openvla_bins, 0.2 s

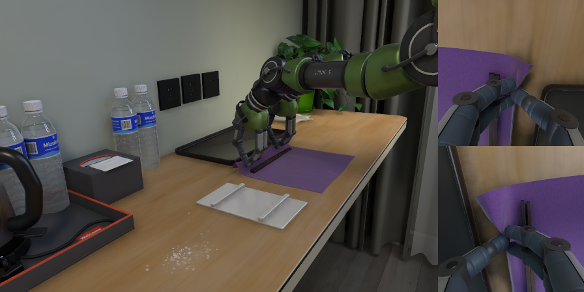R 179 -9 1007, -3 93 35, 80 24 -56, 0, tips 0 -11 145, 12 1 145, -12 2 146. L 78 34 877, -3 94 35, -80 -24 56, 0, tips 0 8 146, 12 -3 147, -12 -3 148. Base. Camera 1077, -4 -95 -30

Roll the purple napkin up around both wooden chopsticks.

140 129 119 144 121 149 0 128 128 128 128 128 128 128 128 128 140 129 119 145 119 149 0 128 128 128 128 128 128 128 128 128 128 128 128
